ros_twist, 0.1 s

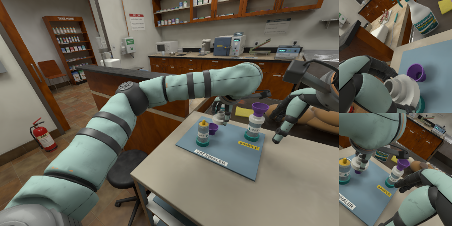R 463 11 255, -3 31 -95, 100 6 -1, 80, tips 13 -7 104, 18 85 105, 3 86 105. L 590 159 157, 0 0 -100, -72 -69 0, 48, tips 13 -10 105, 18 -71 105, 3 -70 106. Base. Camera 137 53 449, 69 52 -51, 57 -82 -7

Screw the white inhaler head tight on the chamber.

right_twist: {linear: {x: 0.131, y: 0.125, z: -0.148}, angular: {x: 0.74, y: 0.01, z: 0.10}}
right_gripper: {position: 0.081}
right_thumb: {thumb_x: 0.000, thumb_y: 0.000, thumb_z: 0.000}
right_index: {index_x: 0.000, index_y: 0.000, index_z: 0.000}
right_middle: {middle_x: 0.000, middle_y: 0.000, middle_z: 0.000}
left_twist: {linear: {x: -0.003, y: 0.173, z: 0.000}, angular: {x: -0.03, y: 0.00, z: 0.37}}
left_gripper: {position: 0.033}
left_thumb: {thumb_x: 0.000, thumb_y: 0.000, thumb_z: 0.000}
left_index: {index_x: 0.000, index_y: 0.000, index_z: 0.000}
left_middle: {middle_x: 0.000, middle_y: 0.000, middle_z: 0.000}
cmd_vel: {linear: {x: 0.000, y: 0.000}, angular: {z: 0.00}}
